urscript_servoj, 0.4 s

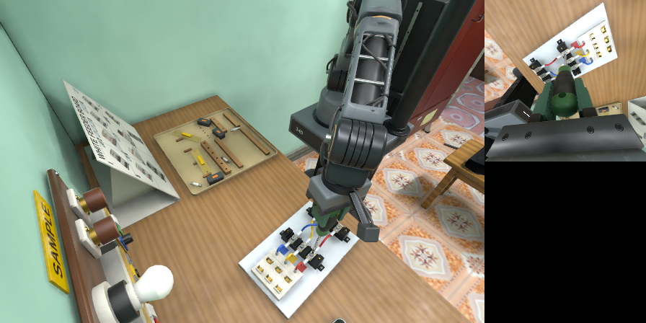R joints -36 31 84 0 65 -40, 475 303 1018, 1 1 -100, 97 -25 0, 31. Torso joints 498. Base. Camera 796 447 1484, -41 -56 -72, -81 58 0
servoj([-0.6269, 0.5342, 1.4676, 0.0067, 1.1268, -0.6920])
rq_move(171)
set_torso([0.498])
set_base([0.000, 0.000, 0.0000])

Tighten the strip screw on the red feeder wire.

servoj([-0.6207, 0.5433, 1.4530, 0.0128, 1.1357, -1.6649])
rq_move(196)
set_base([0.000, 0.000, 0.0003])
